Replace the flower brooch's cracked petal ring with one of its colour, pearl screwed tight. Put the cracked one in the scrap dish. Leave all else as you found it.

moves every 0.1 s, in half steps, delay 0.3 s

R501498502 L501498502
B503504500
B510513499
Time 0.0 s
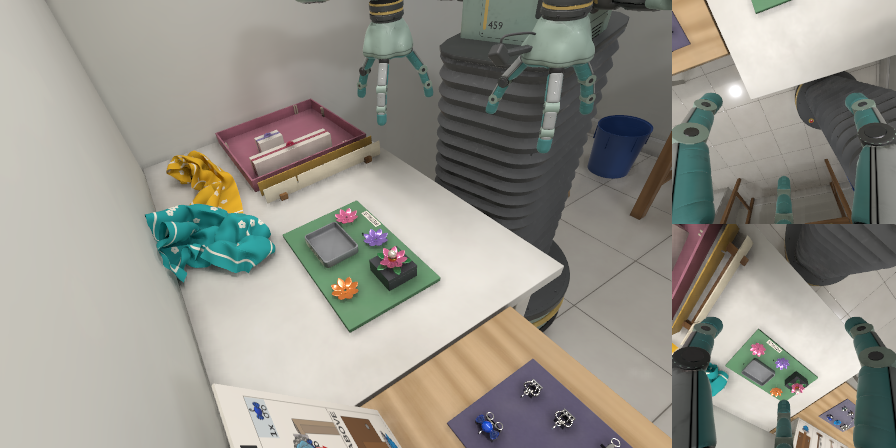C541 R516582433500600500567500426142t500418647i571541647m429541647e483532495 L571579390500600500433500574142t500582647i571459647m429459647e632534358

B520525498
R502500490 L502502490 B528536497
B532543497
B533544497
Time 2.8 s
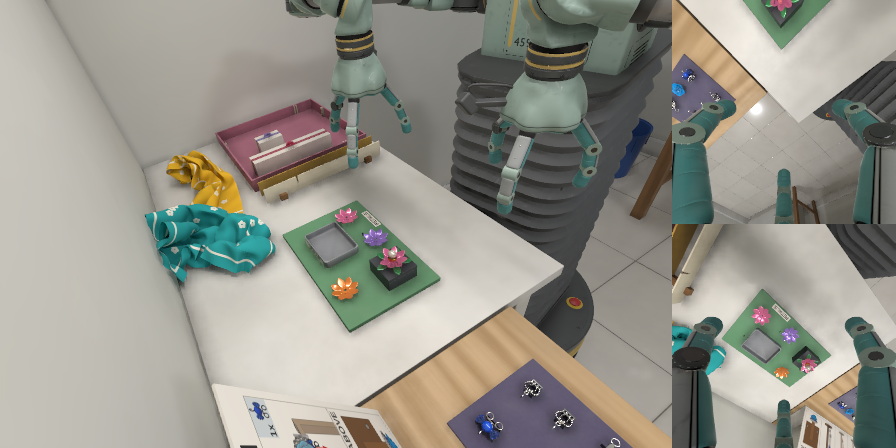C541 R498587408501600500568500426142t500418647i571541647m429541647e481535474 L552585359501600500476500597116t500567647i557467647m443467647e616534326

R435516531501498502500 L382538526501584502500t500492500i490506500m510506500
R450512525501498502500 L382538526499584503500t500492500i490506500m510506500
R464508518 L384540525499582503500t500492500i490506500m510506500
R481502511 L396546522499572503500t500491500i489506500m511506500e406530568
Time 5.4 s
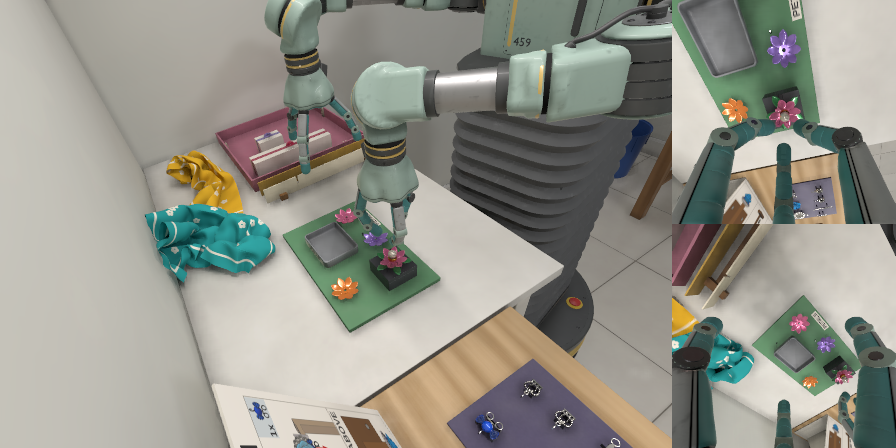C541 R477593418500600500570500429142t500418647i571541647m429541647e478538488 L506612369500600500572500569025t500521647i518490646m482490646e575545350

hold
hold
L504520500
L504542500
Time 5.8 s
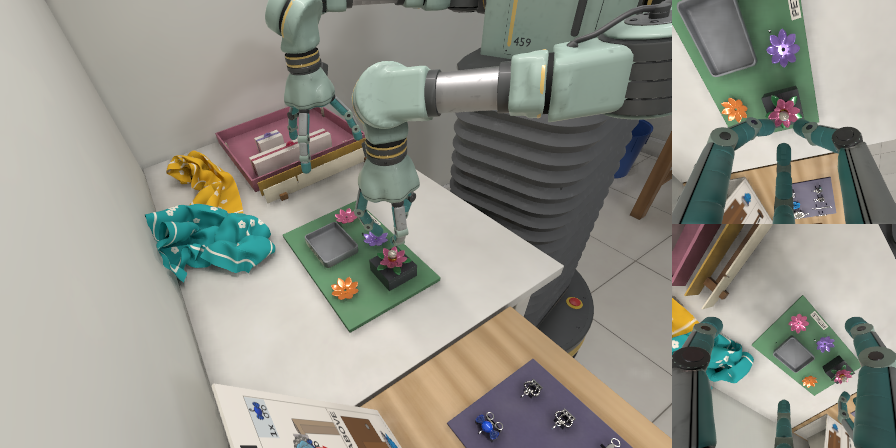C541 R477593418500600500570500429142t500418647i571541647m429541647e478537488 L507612369500600500572500569025t500521647i518490646m482490646e575545349

L506556499
L504554500500500500500
L504542500
L503530501
L504516500
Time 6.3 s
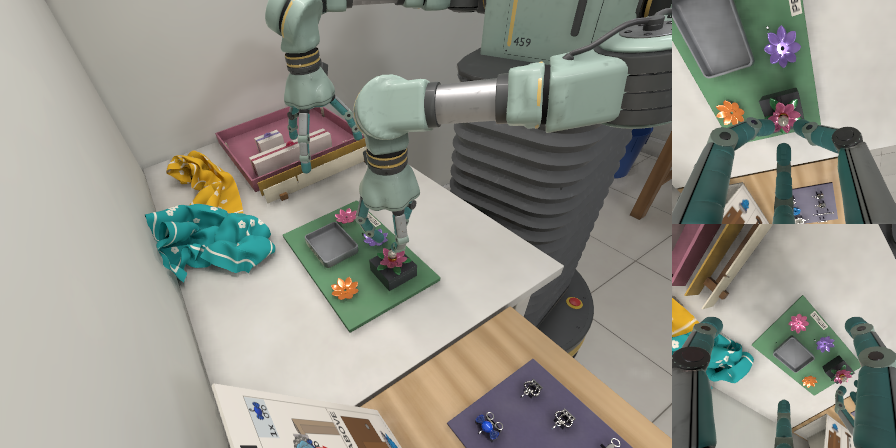C541 R477593418500600500570500429142t500418647i571541647m429541647e478537488 L507617369500600500572500569026t500521647i518490646m482490646e575548349

L504508500
L504502498
hold
hold
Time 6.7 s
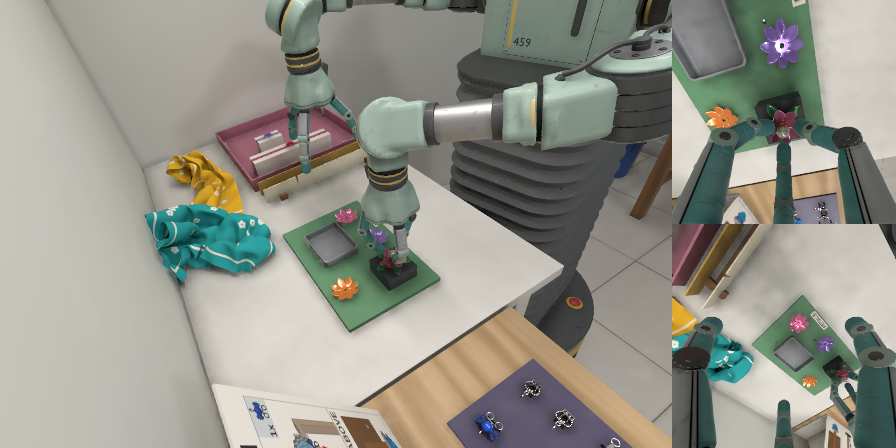C541 R477593418500600500570500429142t500418647i571541647m429541647e478537488 L507623369500600500572500569026t500521647i518490646m482490646e574552350

L503498501
hold
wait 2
L503500501500498500500t500496500i497502500m503502500
L501500502500496500500t500495500i496502500
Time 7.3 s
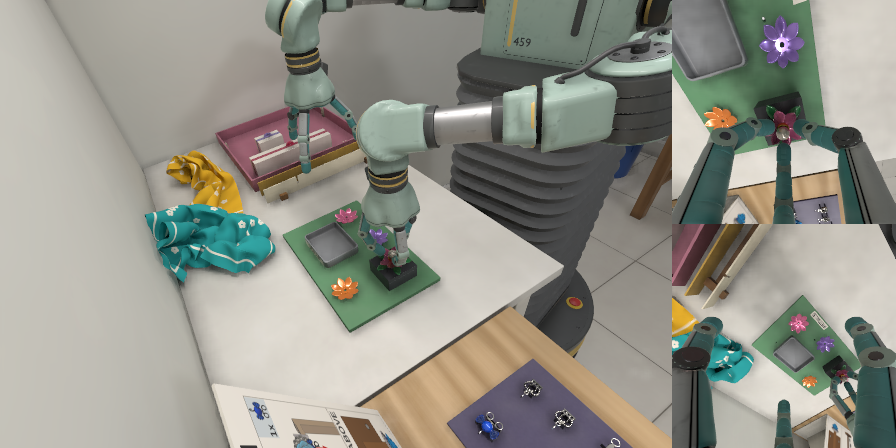C541 R477593418500600500570500429142t500418647i571541647m429541647e478537488 L507624368500600500572500569026t500521647i518490646m482490646e574552350

L501500502500492500500t500495500m504502500
L503500501500486500500t500495500i496502500m504502500
L503498501500470500500t500495500i496502500m504502500
L504498500500450500500t500495500i496502500m504502500
L502498499500418500500t500500499i496502500m499500500e500524504
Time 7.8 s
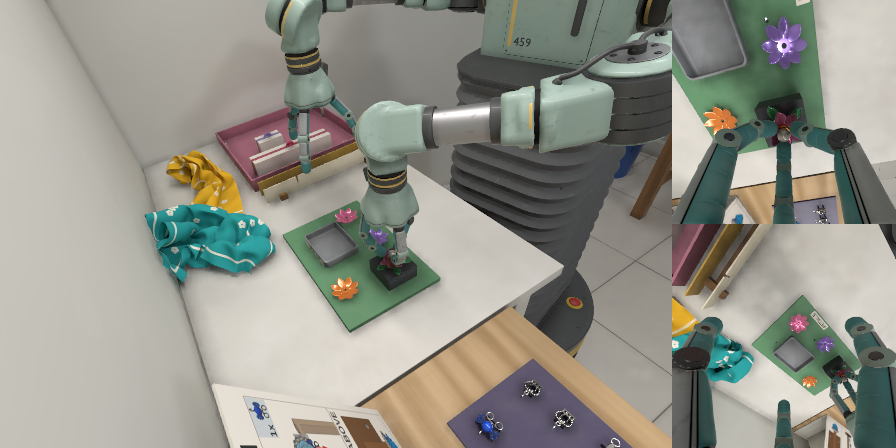C541 R477593418500600500570500429142t500418647i571541647m429541647e478537488 L507624369500600500570500571017t500516647i515491646m485491646e574553350

L502498499500392500500t500497498i497502498m503503498
L504498500500374500500t500494497i493504496m507506496
L504498500500366500500t500491496i490505494m512509493
L504498500498362501500i489503494
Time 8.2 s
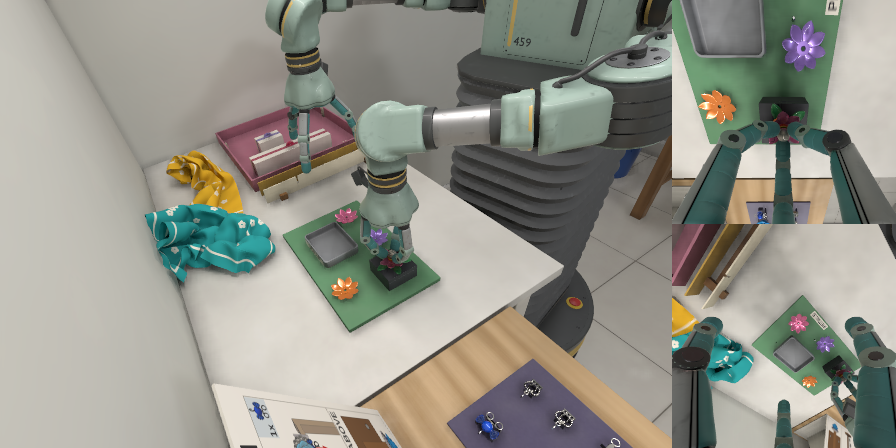C541 R477593418500600500570500429142t500418647i571541647m429541647e478537488 L507624369500600500544500590013t500514647i512493647m486491647e574554350

L504498500498362501500
L504498500498362501500e502532505
L504498500500362500500
L503498501500362500500i489502495m510509494
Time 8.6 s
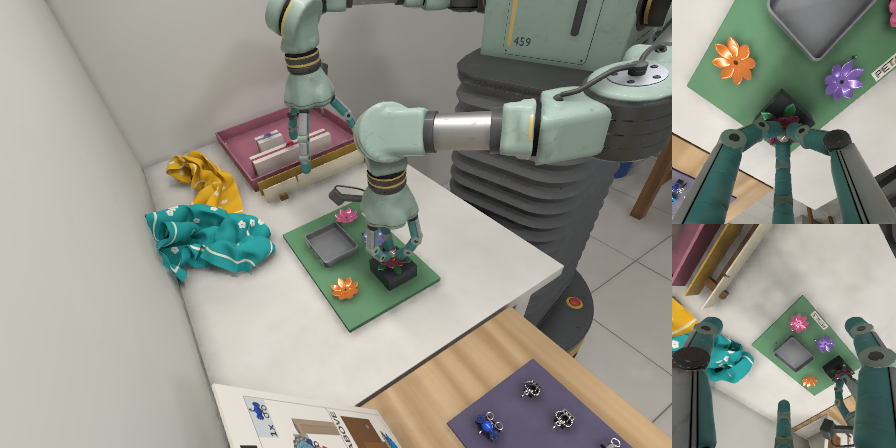C541 R477593418500600500570500429142t500418647i571541647m429541647e478537488 L507624369500600500471500596011t500512646i512495646m488491646e575558350

L503498501500362500500
L503498501500362500500
R503496501 L505498502500362500500
L505498502500362500500
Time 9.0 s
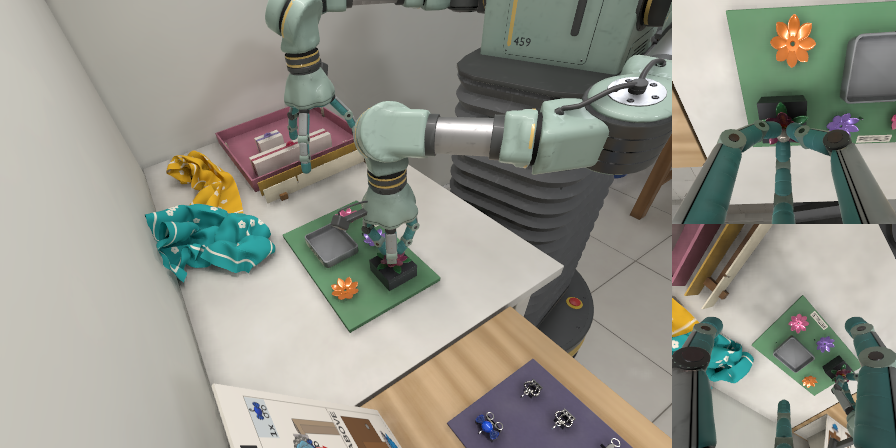C541 R477593418500600500570500429142t500418647i571541647m429541647e478537488 L507624368500600500412500547010t500512646i511495646m487492646e575562351

L503498503500362500500e496508506
L503498501500362500500
L503498501500362500500i489501495m511509493e494500505
L503498501500362500500e495500504
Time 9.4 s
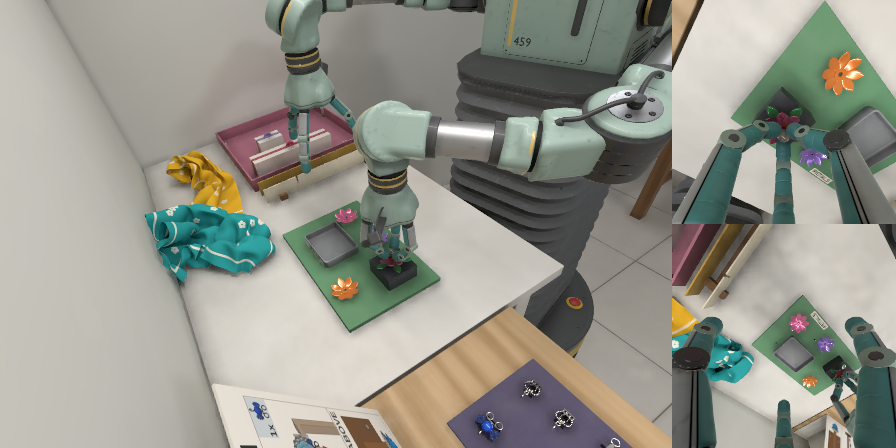C541 R477593418500600500570500429142t500418647i571541647m429541647e478537488 L507624368500600500404500471010t500512646i511495646m487492646e576566351

L503498501500362500500
L503498501500364500500e495500504
L503500501500362500500
L503498501500362500500e493494503
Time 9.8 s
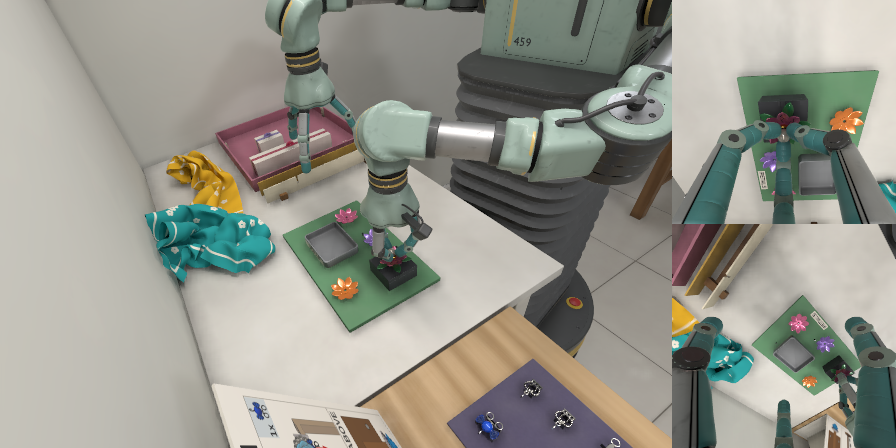C541 R477593418500600500570500429142t500418647i571541647m429541647e478537488 L507624368500600500452500412010t500512646i511494646m487492646e576566351

L503500501500362500500
L503498501500362500500e495498504
L503498501500362500500e495498504
L503498501500362500500
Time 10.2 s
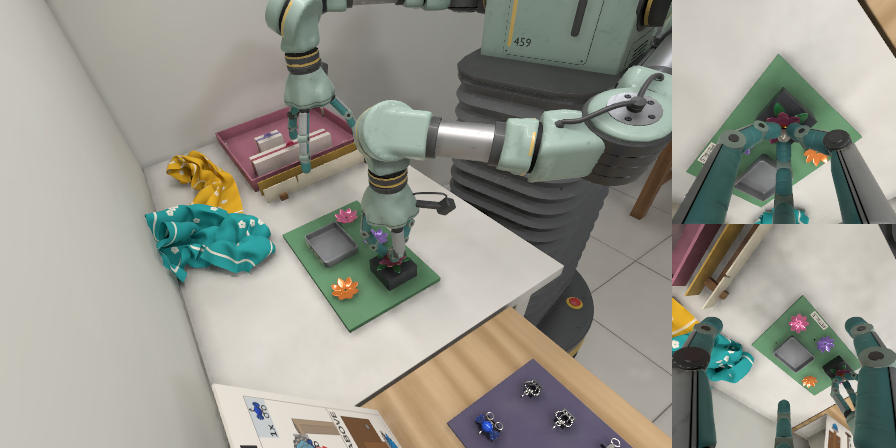C541 R477593418500600500570500429142t500418647i571541647m429541647e478537488 L507624368500600500528500404010t500512646i511494646m487492646e576567352

L503498501500370500500
L503498501500406500500
L503498501500448500500
hold
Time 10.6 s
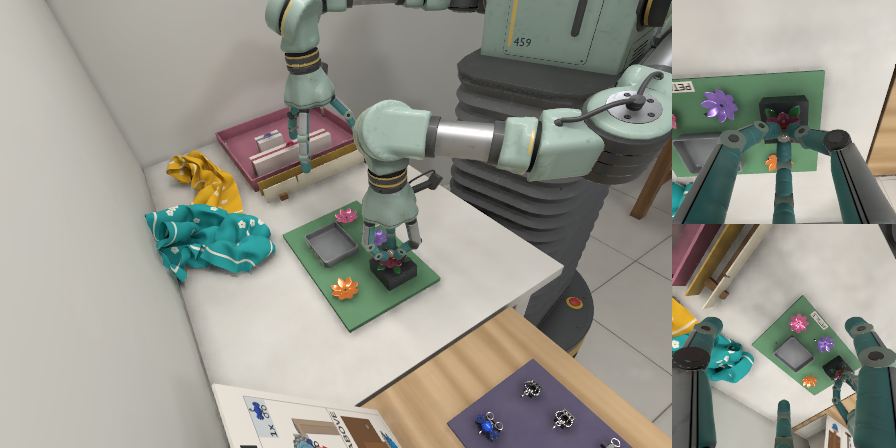C541 R477593418500600500570500429142t500418647i571541647m429541647e478537488 L507624369500600500587500451010t500512646i511494646m487492647e575566352

hold
hold
hold
L502498499501502502500t500496499i495501498m506504497
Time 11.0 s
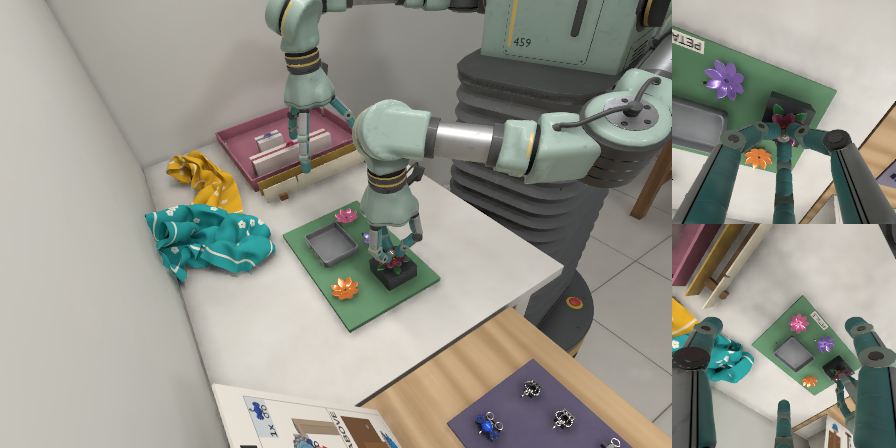C541 R477593418500600500570500429142t500418647i571541647m429541647e478537488 L507624369500600500598500481011t500512646i511493646m486492647e575568352

L502498499501514502500t500499500i500500501m501500500
L502500499500552500500t500501500i501499500m499499500
L504500500500594500500t500503500i502498500m498499500
L503500501500624500500t500504499i503498499m497498499
L504498498500638500500
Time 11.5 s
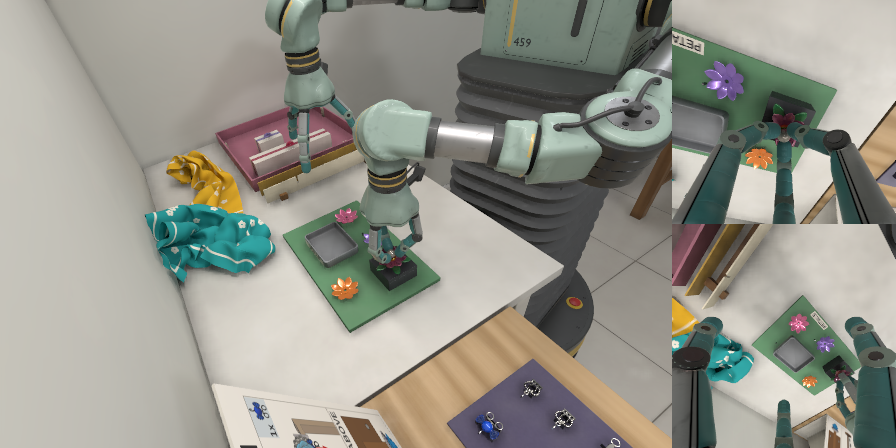C541 R477593418500600500570500429142t500418647i571541647m429541647e478537488 L507624369500600500597500477012t500513647i511493646m486492647e576568352

L504496498500642500500m499499500
L504496500500644500500
L504496500502646499500t500501500
L503496501502646499500t500501501i501500501
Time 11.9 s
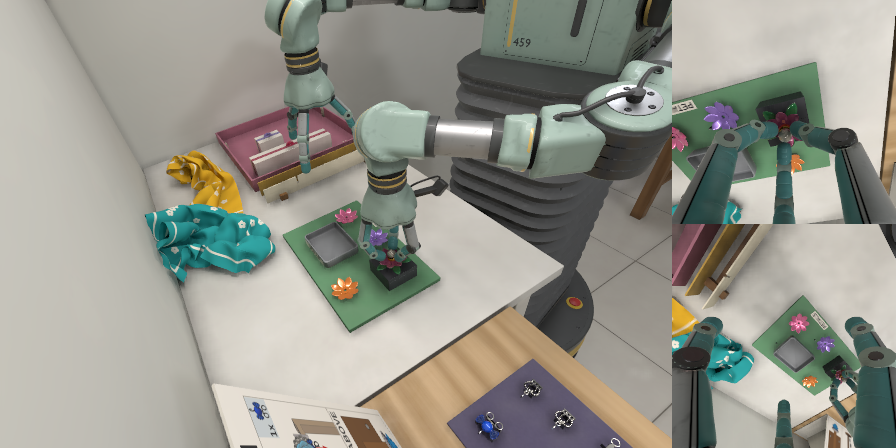C541 R477593418500600500570500429142t500418647i571541647m429541647e478537488 L507625369500600500562500421019t500517646i514491645m483490646e575564351

L503496501500646500500t500501501i502500501
L503496501501644502500t500501501
L504498500501644502500t500501500
L504498498500644500500
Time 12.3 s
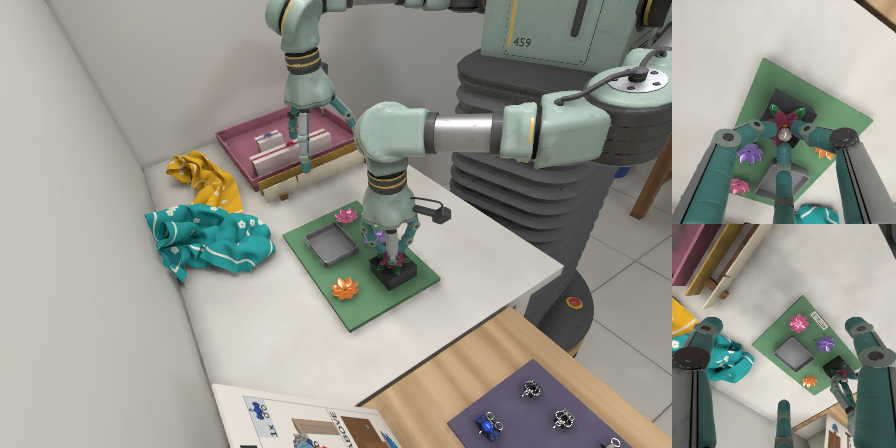C541 R477593418500600500570500429142t500418647i571541647m429541647e478537488 L507625369501600500484500401021t500518646i515491646m483490647e575559350

L504498500500646500500e494486505
L503496501500646500500
L503496501500646500500
L503498501500646500500
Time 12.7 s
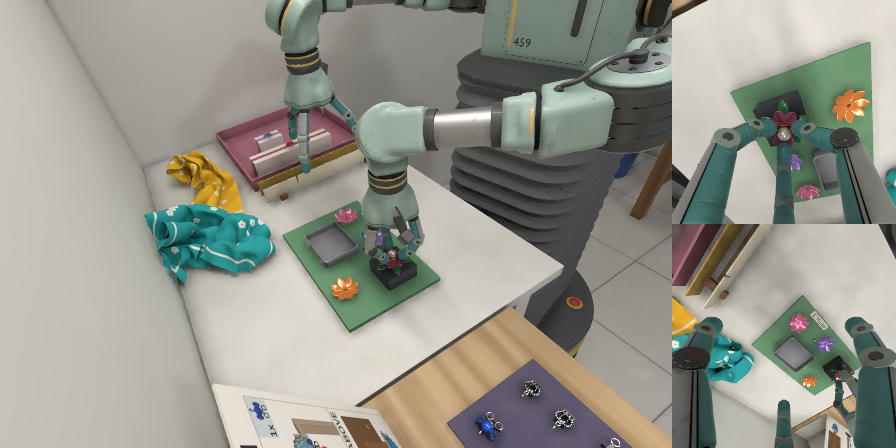C541 R477593418500600500570500429142t500418647i571541647m429541647e478537488 L507625369500600500417500444022t500519647i516491646m483490647e574555350

L504498500500644500500
L504496498502644499500
L504496500502644499500
L504498498503646501500
